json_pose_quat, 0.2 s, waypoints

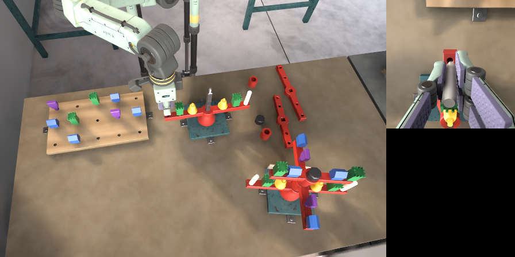R 716 -30 115, 0 0 -100, -100 -6 0, 11. Camera 1126 -23 776, -45 8 -89, 13 99 2
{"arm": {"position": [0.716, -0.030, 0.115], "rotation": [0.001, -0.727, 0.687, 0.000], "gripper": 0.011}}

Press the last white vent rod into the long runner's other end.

{"arm": {"position": [0.717, -0.030, 0.104], "rotation": [0.004, -0.728, 0.685, 0.000], "gripper": 0.000}}
